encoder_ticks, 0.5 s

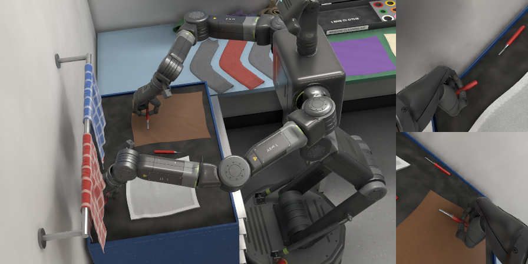R joints 88 28 -82 97 52 -84 71, 555 -76 990, 0 0 -100, 100 -5 0, 0, tips 18 35 106, 19 56 108, 6 45 65, -10 43 57, -22 41 52. L joints 81 28 -57 46 64 -65 -1, 711 277 987, 0 0 -100, -97 23 0, 0, tips 18 -35 106, 19 -56 108, 6 -44 64, -10 -42 57, -22 -41 52. Torso joints 295. Base. Camera 474 1300 2286, -5 -70 -72, -99 13 -6
3051,2368,1111,3154,2638,1093,2860,0,18,35,106,19,56,108,6,45,65,-10,43,57,-22,41,52,2974,2365,1397,2568,2779,1308,2033,0,18,-35,106,19,-56,108,6,-44,64,-10,-42,57,-22,-41,52,295,0,0,2048

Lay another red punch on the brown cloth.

3013,2410,1101,3200,2611,1129,2850,0,18,39,104,20,52,106,6,45,65,-10,43,57,-21,41,52,2974,2364,1397,2567,2779,1308,2033,0,18,-39,105,19,-53,106,6,-44,65,-11,-43,57,-21,-41,52,295,0,0,2048
